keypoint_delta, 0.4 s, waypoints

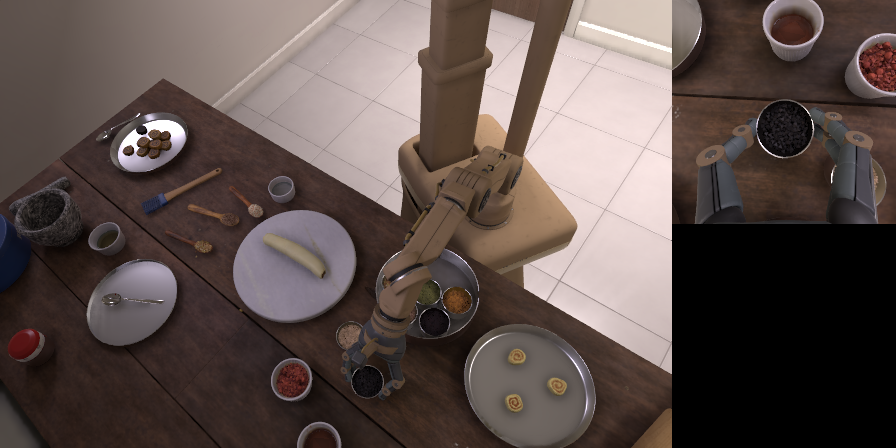R -52 827 209, -34 80 -50, -83 0 56, 49, tips 0 -31 122, 10 31 123, -10 32 123. Camera 874, -11 83 54, 99 13 0

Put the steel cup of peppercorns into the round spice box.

R539450542486506517513506505t500510498i500492499m500493499
